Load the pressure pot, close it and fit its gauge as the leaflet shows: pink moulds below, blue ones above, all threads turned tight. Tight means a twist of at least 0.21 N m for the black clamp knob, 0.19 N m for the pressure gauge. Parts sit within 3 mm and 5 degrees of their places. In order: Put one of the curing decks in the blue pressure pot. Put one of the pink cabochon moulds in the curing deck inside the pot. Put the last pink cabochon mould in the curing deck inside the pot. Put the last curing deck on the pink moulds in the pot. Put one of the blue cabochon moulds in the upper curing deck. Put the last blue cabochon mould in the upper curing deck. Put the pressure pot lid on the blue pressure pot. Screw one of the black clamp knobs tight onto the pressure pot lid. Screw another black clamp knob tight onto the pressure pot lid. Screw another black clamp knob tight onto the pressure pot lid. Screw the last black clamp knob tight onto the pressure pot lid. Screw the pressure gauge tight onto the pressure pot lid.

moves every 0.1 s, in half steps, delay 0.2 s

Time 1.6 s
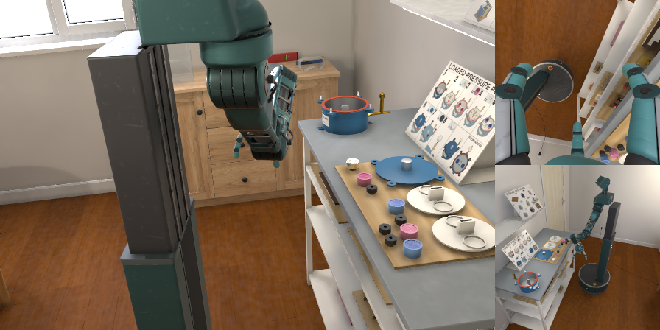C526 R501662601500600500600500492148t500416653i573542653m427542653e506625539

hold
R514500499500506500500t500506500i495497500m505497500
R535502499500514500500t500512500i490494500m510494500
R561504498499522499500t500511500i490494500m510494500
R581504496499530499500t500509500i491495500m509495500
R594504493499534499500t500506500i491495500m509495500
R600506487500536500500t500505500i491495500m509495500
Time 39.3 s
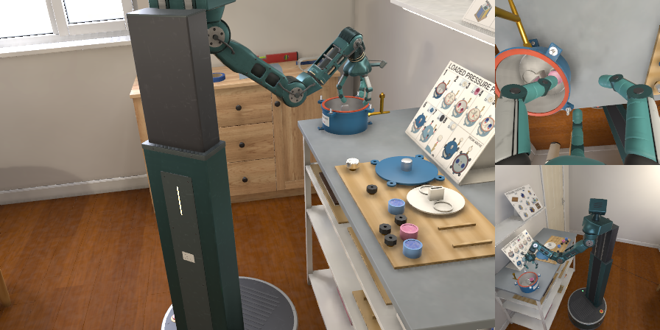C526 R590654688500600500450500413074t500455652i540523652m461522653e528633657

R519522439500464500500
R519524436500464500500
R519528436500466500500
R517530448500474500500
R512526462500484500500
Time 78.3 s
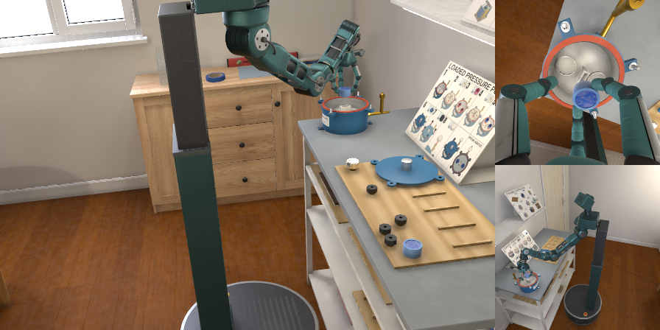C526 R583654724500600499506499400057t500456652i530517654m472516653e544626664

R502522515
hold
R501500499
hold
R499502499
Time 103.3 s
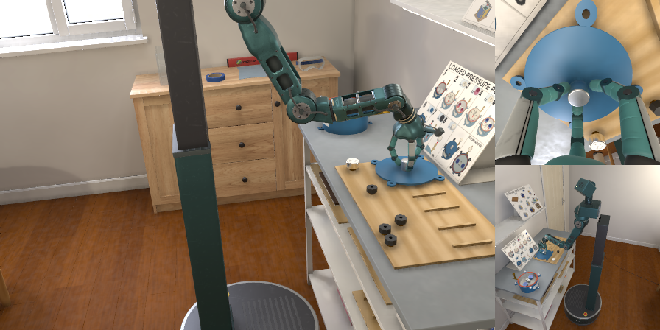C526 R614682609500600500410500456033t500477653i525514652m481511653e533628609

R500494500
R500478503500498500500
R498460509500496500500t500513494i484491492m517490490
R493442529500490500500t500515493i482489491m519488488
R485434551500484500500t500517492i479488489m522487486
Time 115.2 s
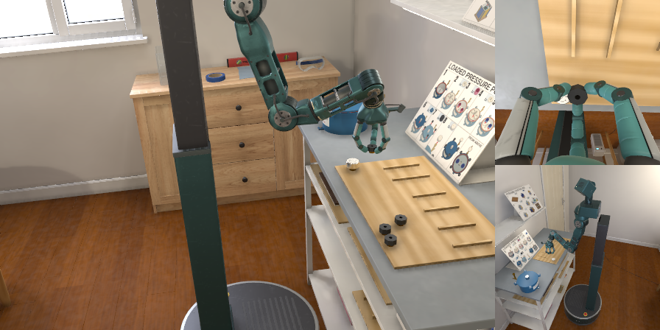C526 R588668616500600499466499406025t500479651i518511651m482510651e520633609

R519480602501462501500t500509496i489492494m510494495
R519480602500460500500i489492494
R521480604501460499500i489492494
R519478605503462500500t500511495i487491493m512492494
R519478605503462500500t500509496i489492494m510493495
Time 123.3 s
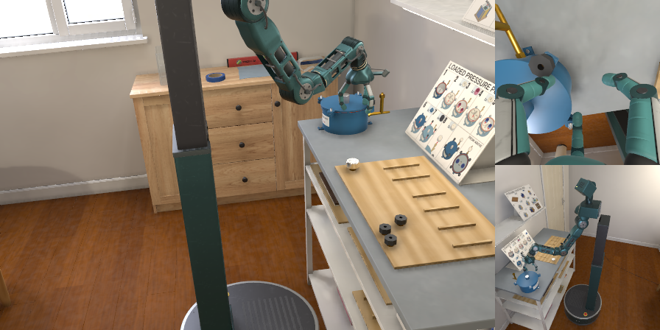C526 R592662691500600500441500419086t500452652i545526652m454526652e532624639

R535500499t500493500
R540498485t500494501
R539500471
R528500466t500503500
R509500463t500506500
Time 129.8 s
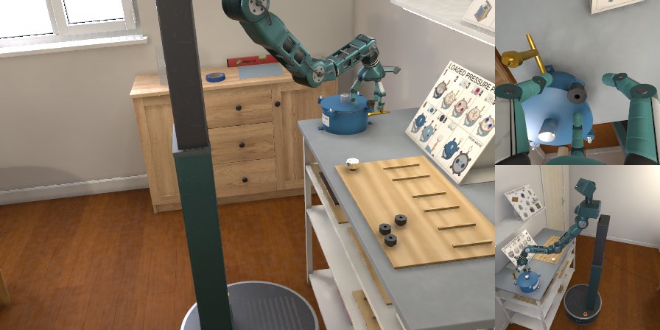C526 R605663701500600500442500419089t500447652i545526652m454526652e542614648

R503500500500392500500t500512500i490494500m510494500
R503500500500388500500t500512500i490494500m510494500
R501498501501400501500t500512500i490494500m510494500
R501498501501420501500t500512500i490494500m511494500
R500500500500432500500t500512500i490494500m511494500
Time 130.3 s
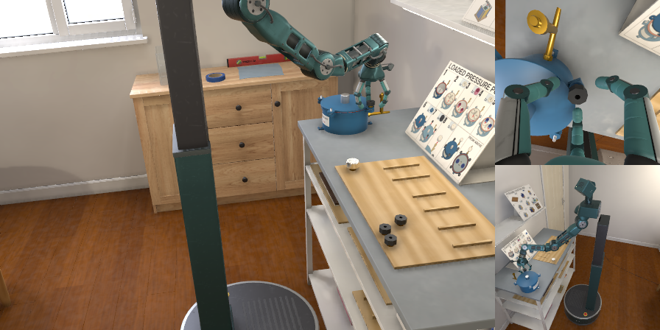C526 R605664701500600499507499400062t500461653i534520652m465520653e551607648

R500500500500446500500t500512500i490494500m511494500
R500498500500472500500t500508500i490494500m510494500
Rt500505498i494496497m506496497
R499500499500500500500t500510495i488493494m512493493
Rt500517491i481489488m520489487
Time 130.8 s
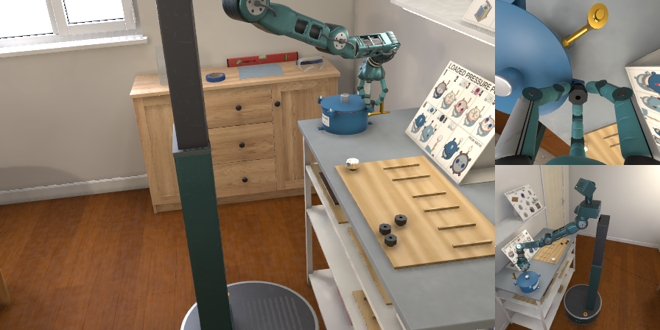C526 R605663701500600500557500418028t500478653i520511653m480511653e561590653

Rt500515492m518489489
R501498499500512500500t500514494i483490491m517490491
R500498497500536500500
R500498497500558500500t500513494
R499498499500572500500t500515493i481489490m519489489
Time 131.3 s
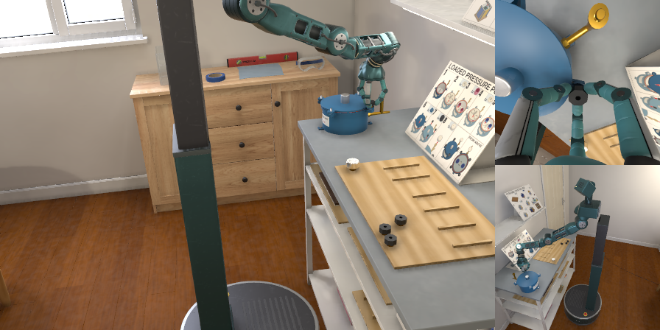C526 R605664702500600500555500417025t500480651i518510651m482510651e560592653

R499498499500584500500t500516492i480488488m520488488
R497498497500592500500
R496498499500596500500i481489489
R499498501500596497500
R501500501500596497500t500518491m517490490
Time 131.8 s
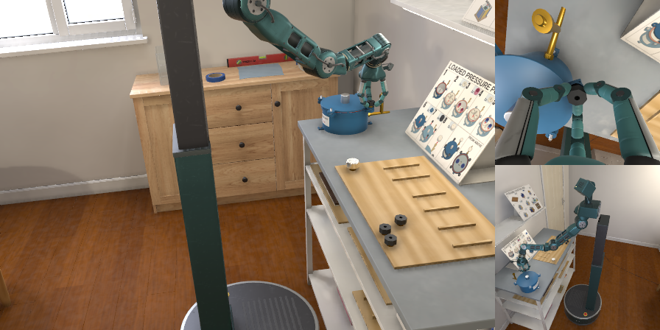C526 R605664701499600499495499400024t500479652i518510651m483510651e549608648

R503500497501574499500
R501498496500540500500t500515493i478487488
hold
hold
R499498499500500500500
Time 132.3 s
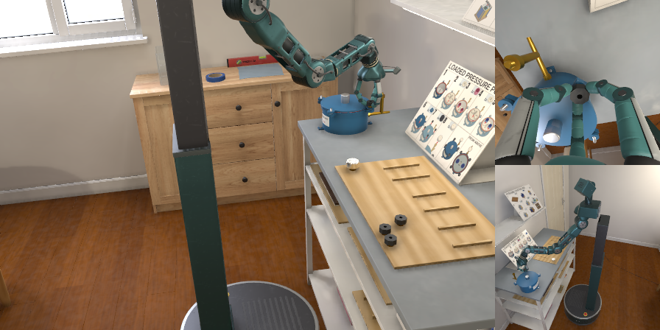C526 R605664702500600501436500423024t500482651i521512652m484509650e542614648

Rt500514493i478486487m516491491
hold
Ri477486487m516492491
Ri478486487m516492491
R499498499500500500500i478485487m516492491
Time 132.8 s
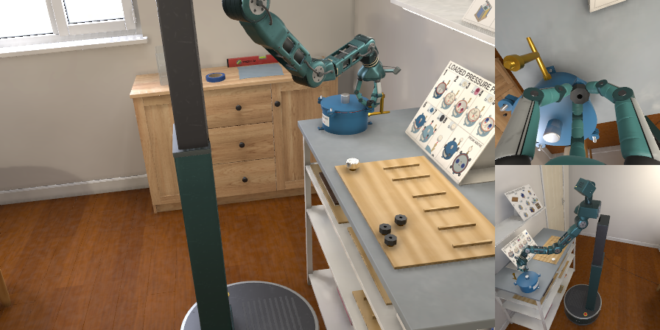C526 R605664702500600500437500422024t500482651i521512652m484509650e542614648

Ri478485487m517492491
Ri477485487m517492491
Rt501514493i478485487m517493492
Rt500509496i485490493m511495495
Rt500502499i496497499m503499499
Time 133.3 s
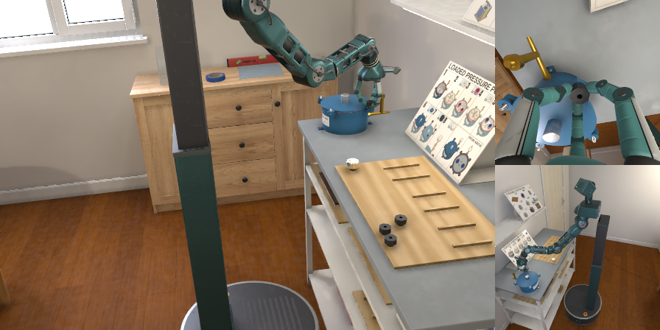C526 R605664702500600500438500422024t500482651i521512652m484509650e542614648

Rt500499500i501500500m499500500
Rt500499500m499501500
Rt500498500i501501500m498501500
Rt500498500i501501500
Rt500492500i505503500m494503501
Rt500492500m493504501
Ri503502500
Ri500500499m496502501
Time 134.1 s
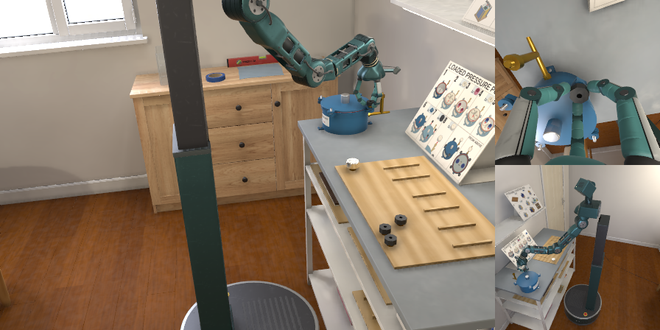C526 R605663702500600500437500422033t500477652i524514653m481511651e542614648

Ri499499500
hold
hold
R500480497500506500500t500499501
R502460491
R501444474
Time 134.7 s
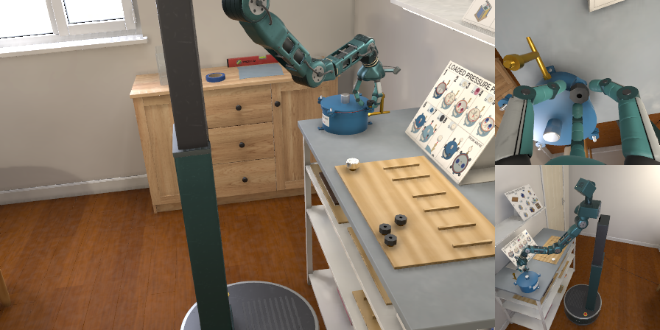C526 R605663702500600500437500423043t500470652i526515653m475515653e542614648

R498442451
R494458420
R491480396
R491498383
R491508383
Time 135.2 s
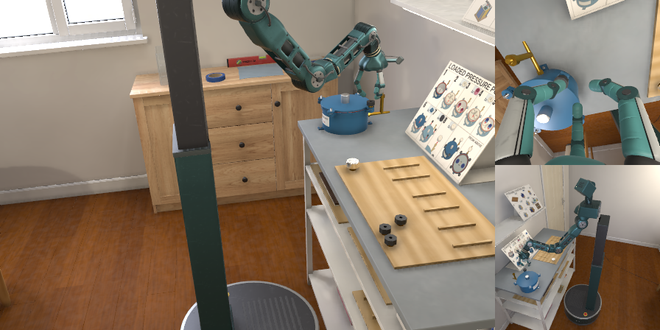C526 R604651690500600501435501424044t500469653i526515653m475515653e542617644

R491514383
R492516386497500500500
R492516386
R491516383
R491516383
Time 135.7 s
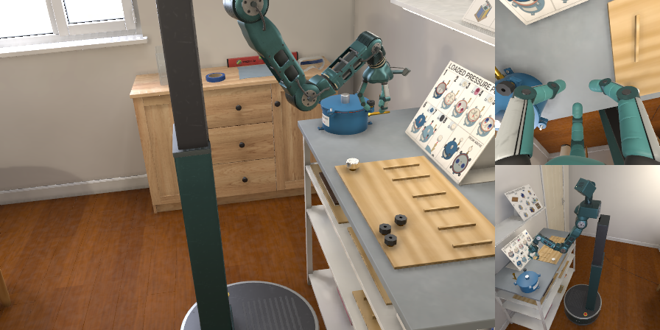C526 R601653659500600500435500424044t500469653i526515653m475515653e535626628

R493514384
R493514384
R492516386
R492516386
R490516384
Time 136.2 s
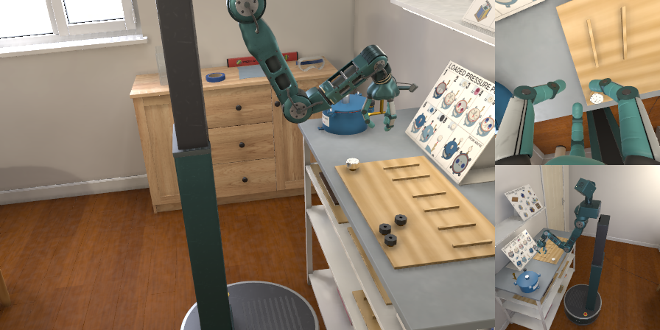C526 R599657629500600500435500424044t500469653i526515653m475515653e529630615

R493514384
R493514384
R493514384
R492514386
R490514384499498501500
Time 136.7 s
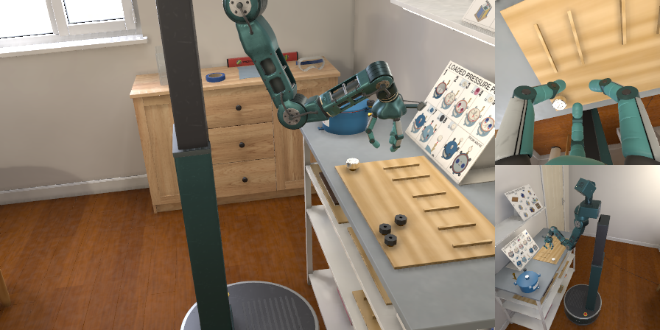C526 R596661599500600500435500424044t500469653i526515653m475515653e527630604

R490514384
R493514384
R493514384
R493516384
R492516386
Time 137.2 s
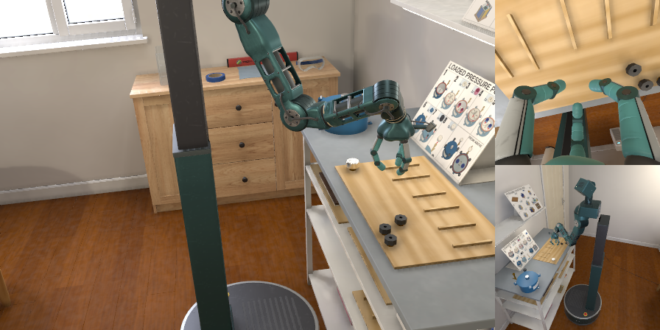C526 R593665569500600500435500424044t500469653i526515653m475515653e529627592

R492516394
R494518407
R496520429
R496520451
R497514476
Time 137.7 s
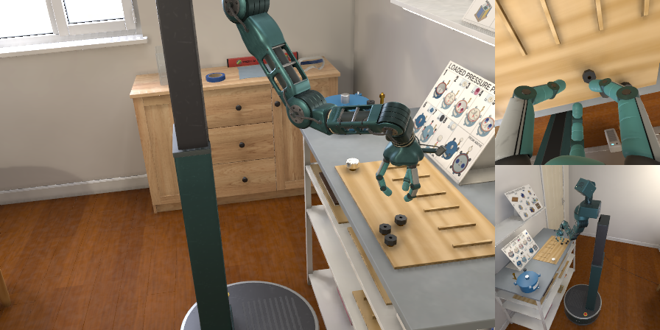C526 R591670542500600500435500424044t500469653i526515653m475515653e533619576

hold
hold
hold
R500520500
R500542500
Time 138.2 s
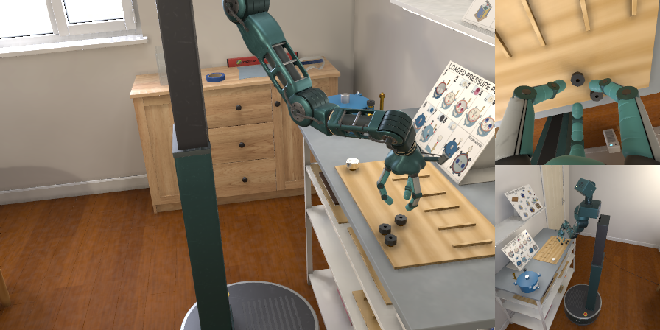C526 R590672537500600500435500424044t500469653i526515653m475515653e534616572

R500556500
R500554500
R500546500
R500534500
R500518500
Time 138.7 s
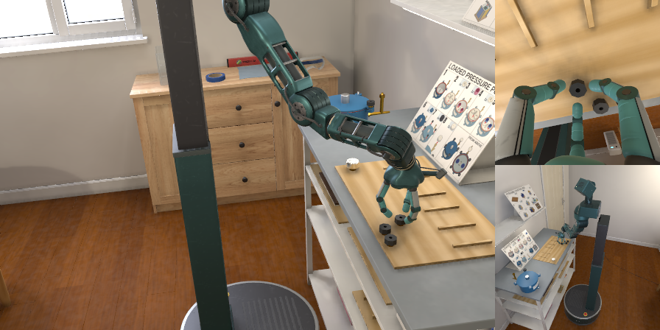C526 R590683537499600500435499424044t500469653i526515653m475515653e535616572

hold
hold
R499500501t500504500i497498500m503498500
Rt500509500i492496500m508496500
Rt500512500i489494500m510494500
R500500500t500505498i494497498m506497498
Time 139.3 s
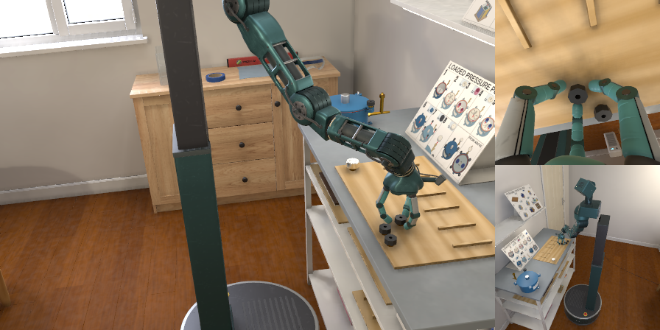C526 R590687537500600500435499424040t500472653i525514653m476514653e535615571

Rt500509496i488493494m512493494
Rt500514492i482489489m518489489
R500496500t500515494i481489490m519489490
R500480503t500514494m518490490
R498462511501498499500
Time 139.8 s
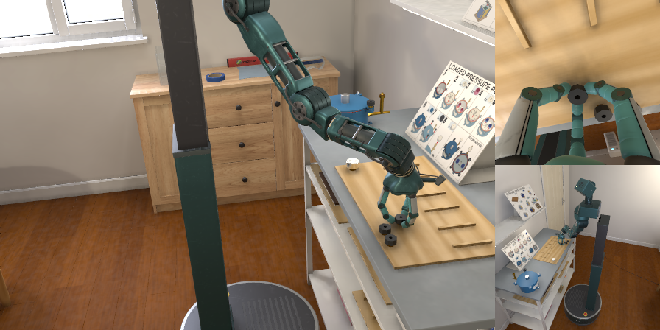C526 R590687537500600500435500424025t500479651i519511652m482510652e535615571

R496450534501494499500
R491448561500490500500
R487456587499484501500
R482466605500480500500
R481478612501478501500
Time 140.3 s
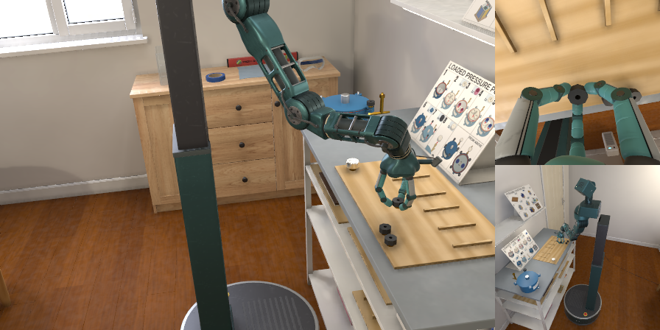C526 R589676546500600500439500420025t500480652i519511652m483510652e532620577

R483482613501478501500
R483486613501480501500
R483488613501482501500
R483488613501484501500
R483486613500484500500
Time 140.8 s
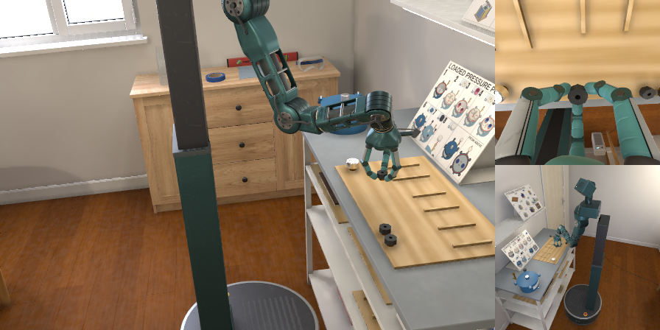C526 R585671575500600500456500410025t500480652i519511652m483510652e525629593

R482486614501482499500
R482488614503480500500
R483488613501476501500
R484486614501474501500
R484486614503470500500
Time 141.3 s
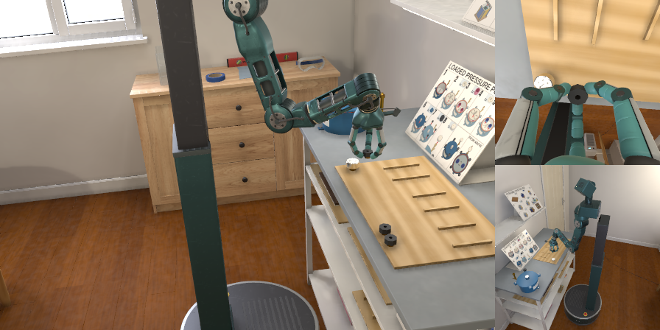C526 R581667605500600499471500404025t500480652i519511652m483510652e517634605

R483486613503468500500
R483488613500466500500
R483488613500464500500
R484486614503464500500
R483486613503464500500
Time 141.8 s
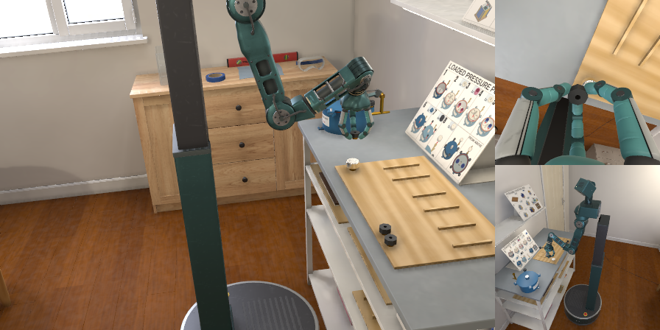C526 R577664635500600499499499400025t500480652i519511652m483510652e516634613

R483486616501464501500
R484486614501464501500
R483486613501462501500
R483486613503462500500
R484486611503462500500
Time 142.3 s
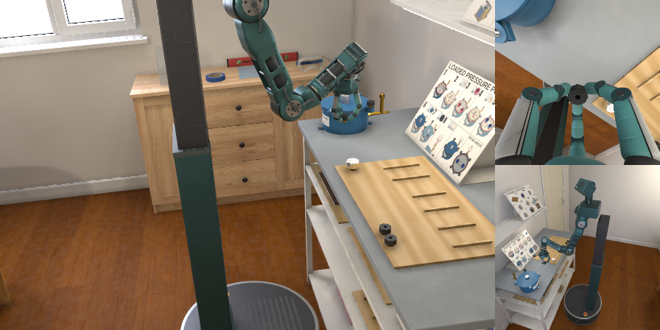C526 R573660664500600499531499405025t500480652i518511652m483510652e523632623

R484486609501460501500
R484486606501460501500
R485488602503460500500
R484488603501462499500
R484486606500464500500
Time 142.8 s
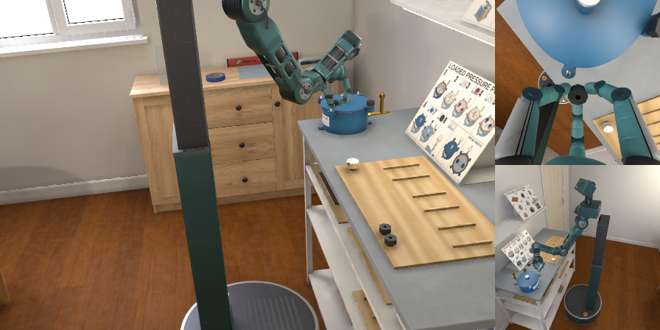C526 R569657693500600499563500422025t500480652i519511652m483510652e531624639

R483486610501466501500
R483488610503472500500
R485492602501480499500
R486494592501484499500
R489502573501488501500
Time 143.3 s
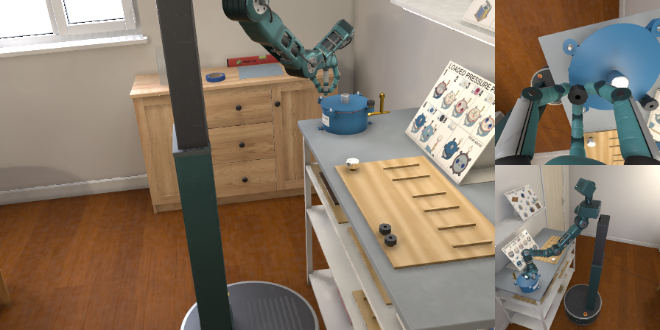C526 R565654721500600500583500444025t500480652i519511652m483510652e537610660

R493510550501492501500i482488490m517490491
R497508524
R499504507i482488490
Ri482488490
Ri482488490
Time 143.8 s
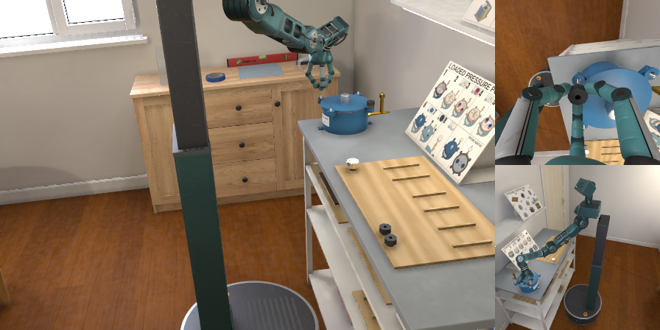C526 R563655735500600500587500450025t500480652i518511652m483510652e540593673

Ri482488490
Ri482488490
R501510499i482488490
R501526499i482488490
R501532499i482488490
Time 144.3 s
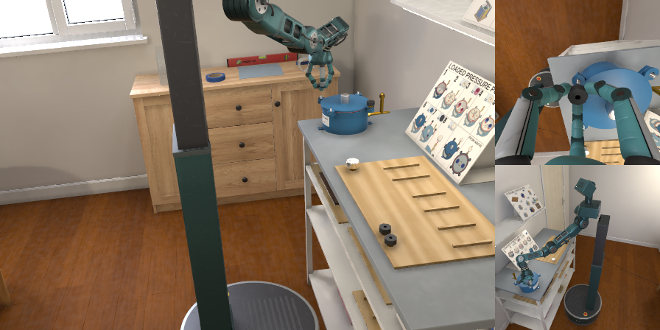C526 R563655735500600500587500450025t500480652i518511652m483510652e540593673

R501522499i482488490
R500512500i482488490
R500508500i482488490
R500510500i482488490
R500512500i482488490
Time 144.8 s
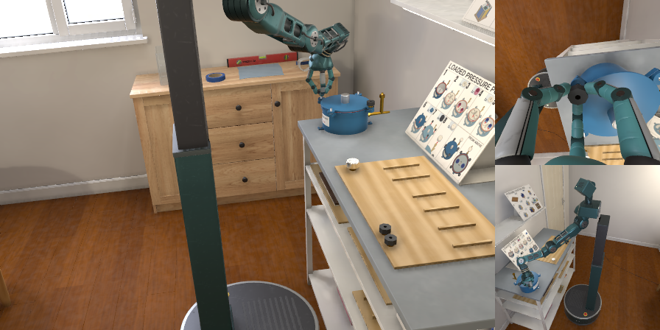C526 R563661735500600500587500450025t500480652i518511652m483510652e540592673

R500510500500516500500i482488490
R500506500500544500500i482488490
R500502500501566499500i482488490
R500502500500580500500i483488490
R500502500500598500500i483488490
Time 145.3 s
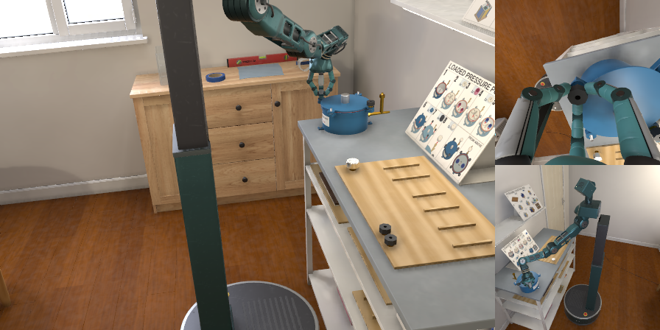C526 R563663735500600500575500434025t500479652i518511652m483510652e539596671

R500502500500610500500i483488490
R501502499500616500500i483488490
R500502500500596500500i483488490
R500502500501554499500i483488490
Ri483488490
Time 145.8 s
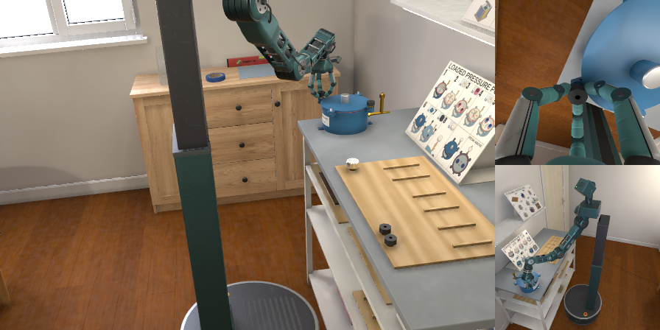C526 R563663735499600500495500400025t500479652i518511652m483510652e529613663

Ri483488490
Ri483488490
R501502499t500508497i490493495m510494496
Rt500501500i499499500m501499500
R500502494t500499500i501500500m499500500
R501502490t500499500i501501500m499501500
R500502484t500499499i501501499m498501499
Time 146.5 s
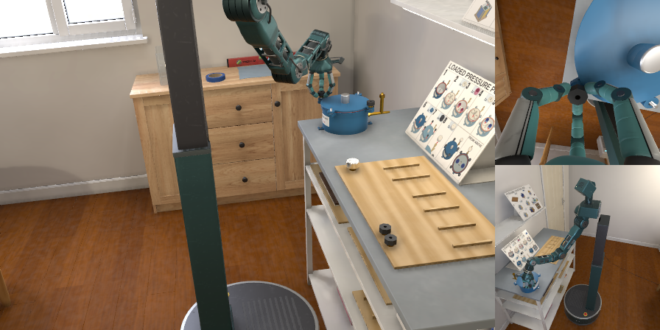C526 R563663735500600500481500402026t500479652i519511652m482510652e526615662

R497500479t500499499i502501500m498501500
R495498472499502501500t500494499i507504500m492504500
R495498466t500490499i512507501m488507501
R494498465497502500500t500486498i516509501m484509501
R494498465t500485497i517510500m483510500
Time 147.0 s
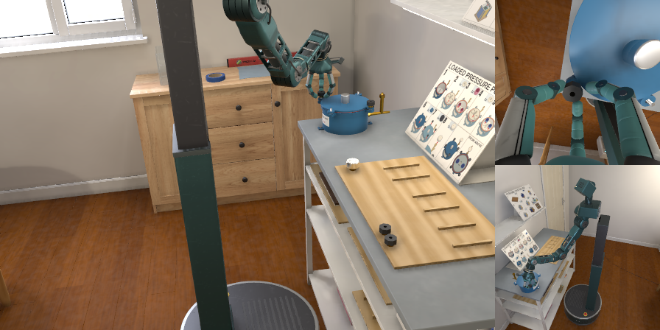C526 R562662732500600501481501402039t500467654i522513652m479512652e525617659

R501496469500502500500t500485497i516509500m484509500
R515496474t500491498
R524496476
R520498472t500503500
R508500470t500506501
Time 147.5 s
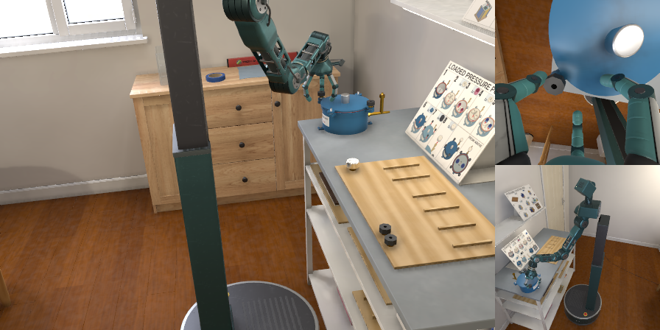C526 R562662725500600500480500402093t500438650i544525653m456525653e523621654

R495500469t500509501
R480500474t500511502
R466500484t500512501
R454500497t500511501
R448502510t500508501
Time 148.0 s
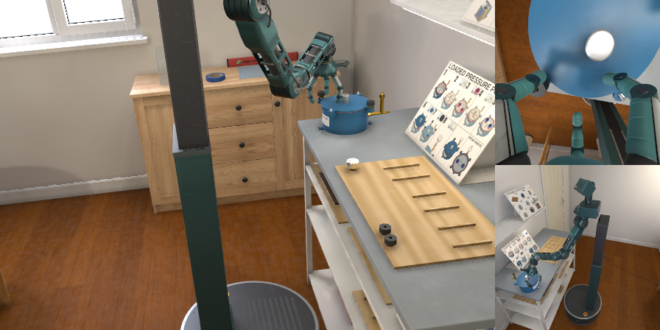C526 R565662718501600501478501402095t500439651i546527652m454526653e523623649

R459502522t500501501
R478500531t500498501
R498500530t500496500
R512500529t500494500
R523500523500500500500t500492500
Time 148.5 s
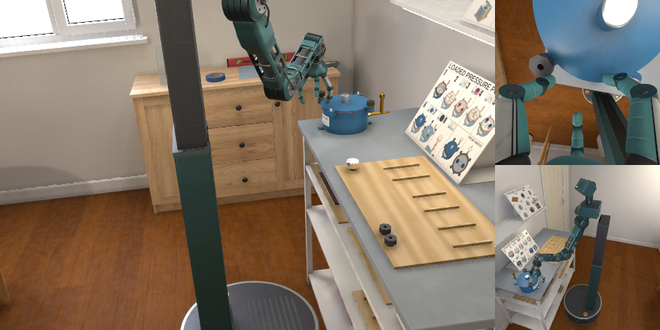C526 R555662721500600500479500402085t500453652i546527652m454526653e519625650

R535498515t500491500
R544500502
R550500491t500497500
R540500479
R523498467t500505500
